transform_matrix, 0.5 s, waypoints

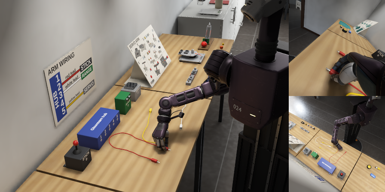R 145 -379 13, -7 20 -98, 95 30 0, 8, tips 13 30 104, 20 51 105, 5 51 104, -9 34 54, -18 33 48. Base. Camera 971 540 1003, -53 -68 -50, -78 63 -4
matrix: -0.295 0.953 -0.067 0.145 0.932 0.302 0.200 -0.379 0.211 -0.004 -0.977 0.013; gripper: 0.008; thumb: 0.013 0.030 0.104; index: 0.020 0.051 0.105; middle: 0.005 0.051 0.104; ring: -0.009 0.034 0.054; little: -0.018 0.033 0.048
base: 0.000 0.000 0.000

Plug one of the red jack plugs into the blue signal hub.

matrix: -0.294 0.953 -0.069 0.144 0.932 0.302 0.200 -0.379 0.212 -0.006 -0.977 0.052; gripper: 0.000; thumb: 0.014 0.040 0.101; index: 0.019 0.045 0.103; middle: 0.005 0.047 0.103; ring: -0.008 0.034 0.050; little: -0.018 0.033 0.045
